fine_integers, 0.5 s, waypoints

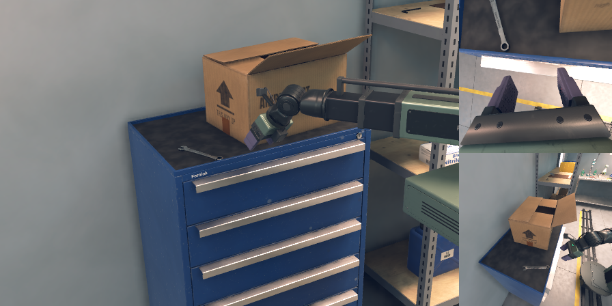R 591 360 70, 58 23 -78, 27 -96 -9, 66. Camera -801 1096 730, 83 -38 -40, -44 -90 -5
59123,35951,6986,-27900,-3362,-9623,6604

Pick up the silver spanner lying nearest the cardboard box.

71496,47805,6310,-27623,-5809,-10113,6604
